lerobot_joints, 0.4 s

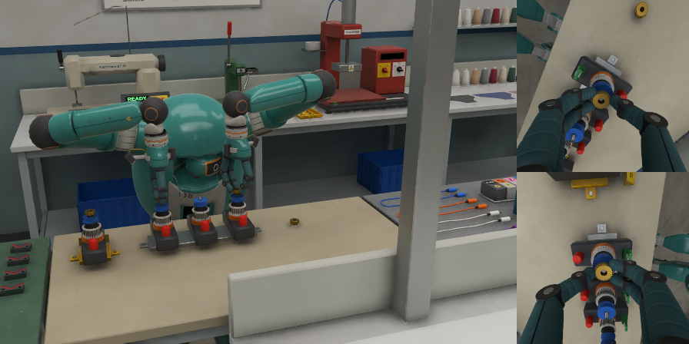R joints 121 71 -66 112 109 -100 -108, 454 -161 139, -1 1 -100, -100 1 1, 18, tips 0 -18 145, 12 17 146, -12 17 146. L joints 143 55 -91 104 -63 84 105, 455 51 139, 1 -1 -100, 88 48 1, 18, tips 0 18 146, 12 -18 147, -12 -18 147. Torso joints 367. Base. Camera 1867 -319 688, -90 28 -33, 30 96 -1
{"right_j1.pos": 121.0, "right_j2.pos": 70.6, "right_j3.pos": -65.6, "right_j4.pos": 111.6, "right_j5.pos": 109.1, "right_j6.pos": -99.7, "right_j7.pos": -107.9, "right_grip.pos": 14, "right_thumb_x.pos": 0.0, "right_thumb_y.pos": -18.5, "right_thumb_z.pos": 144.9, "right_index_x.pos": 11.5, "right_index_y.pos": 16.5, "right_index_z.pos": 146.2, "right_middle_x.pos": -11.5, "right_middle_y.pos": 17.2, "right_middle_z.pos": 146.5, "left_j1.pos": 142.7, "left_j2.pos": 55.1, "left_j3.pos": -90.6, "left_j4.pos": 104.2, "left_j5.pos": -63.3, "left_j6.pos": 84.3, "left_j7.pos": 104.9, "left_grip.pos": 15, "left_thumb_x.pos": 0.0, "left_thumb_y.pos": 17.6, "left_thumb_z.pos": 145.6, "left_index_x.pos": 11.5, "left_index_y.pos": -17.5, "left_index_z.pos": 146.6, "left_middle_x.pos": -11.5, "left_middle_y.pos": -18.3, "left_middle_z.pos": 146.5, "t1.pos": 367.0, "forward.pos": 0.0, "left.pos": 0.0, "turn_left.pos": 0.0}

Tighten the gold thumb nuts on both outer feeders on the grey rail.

{"right_j1.pos": 124.5, "right_j2.pos": 71.7, "right_j3.pos": -70.7, "right_j4.pos": 112.1, "right_j5.pos": 109.9, "right_j6.pos": -97.1, "right_j7.pos": -57.0, "right_grip.pos": 3, "right_thumb_x.pos": 0.0, "right_thumb_y.pos": -3.8, "right_thumb_z.pos": 138.8, "right_index_x.pos": 11.5, "right_index_y.pos": 4.3, "right_index_z.pos": 141.9, "right_middle_x.pos": -11.5, "right_middle_y.pos": 3.9, "right_middle_z.pos": 141.9, "left_j1.pos": 137.7, "left_j2.pos": 54.2, "left_j3.pos": -84.0, "left_j4.pos": 103.4, "left_j5.pos": -66.1, "left_j6.pos": 88.4, "left_j7.pos": 55.7, "left_grip.pos": 3, "left_thumb_x.pos": 0.0, "left_thumb_y.pos": 2.5, "left_thumb_z.pos": 139.6, "left_index_x.pos": 11.5, "left_index_y.pos": -5.7, "left_index_z.pos": 141.9, "left_middle_x.pos": -11.5, "left_middle_y.pos": -8.4, "left_middle_z.pos": 142.5, "t1.pos": 368.0, "forward.pos": 0.0, "left.pos": -0.1, "turn_left.pos": 0.0}
